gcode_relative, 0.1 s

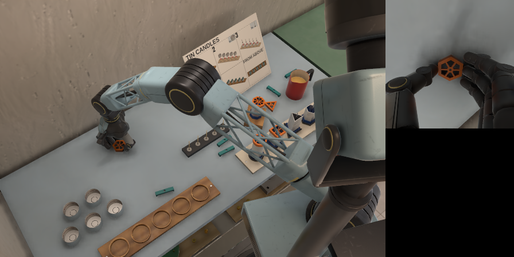R 663 570 24, 0 0 -100, 68 73 0, 47, tips 0 -34 175, 30 34 178, 0 36 178, -30 34 178. Base. Camera -252 494 1349, 56 -14 -81, -25 -97 0

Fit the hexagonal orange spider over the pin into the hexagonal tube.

G91 G1 X-0.2 Y-0.8 Z4.4 A0.0 B0.0 C0.0 S31.9
